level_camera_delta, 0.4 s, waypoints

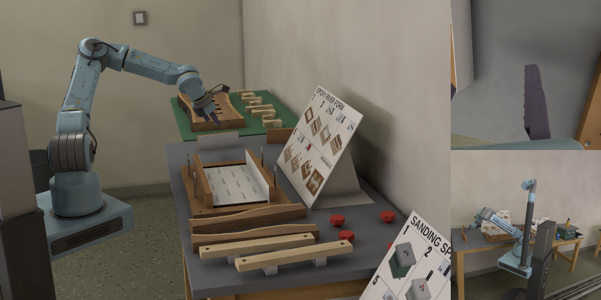R -57 558 2053, 45 86 23, 49 -3 -87, 72. Base. Camera 693, -1 31 95, 100 5 0

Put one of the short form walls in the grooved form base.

R471502564507528492500 B500500500
